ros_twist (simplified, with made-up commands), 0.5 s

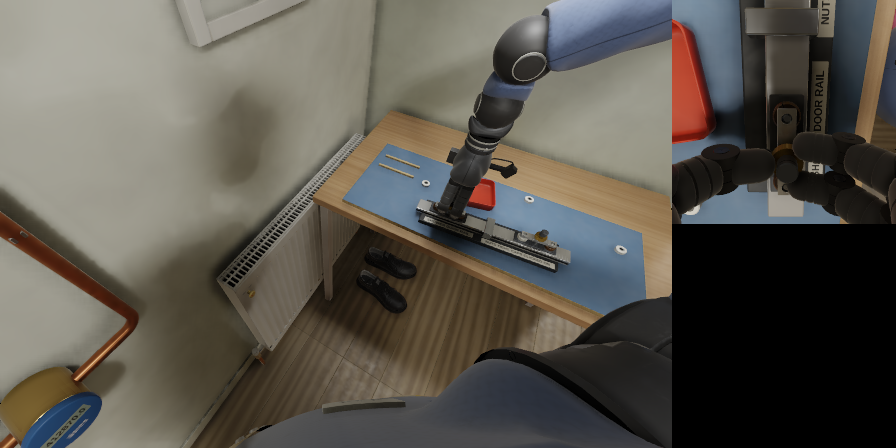R 531 -424 71, 0 0 -100, -70 72 0, 10, tips 0 -18 158, 15 15 160, -15 13 160. Base. Camera 140 -15 606, 60 -17 -78, -26 -96 1

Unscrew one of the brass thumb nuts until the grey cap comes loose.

twist: {linear: {x: 0.001, y: 0.002, z: 0.001}, angular: {x: 0.01, y: 0.00, z: 1.83}}
gripper: {position: 0.000}
thumb: {thumb_x: 0.000, thumb_y: 0.000, thumb_z: 0.000}
index: {index_x: 0.000, index_y: 0.000, index_z: 0.000}
middle: {middle_x: 0.000, middle_y: 0.000, middle_z: 0.000}
cmd_vel: {linear: {x: 0.000, y: 0.000}, angular: {z: 0.000}}
